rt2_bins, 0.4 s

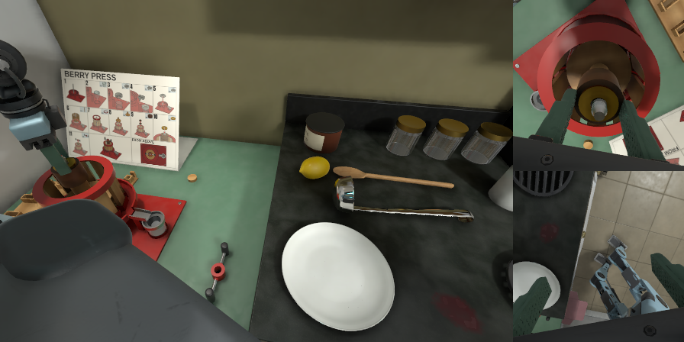R 349 -276 1226, 0 0 -100, -64 -76 -1, 110. L 262 609 1030, 0 0 -100, 39 92 0, 48. Base. Head 33 43. Camera 157 45 1370, 61 40 -68, 54 -84 0

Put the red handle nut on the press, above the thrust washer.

0 128 128 128 128 128 128 0 128 128 131 128 127 128 121 128 128 128 128 128
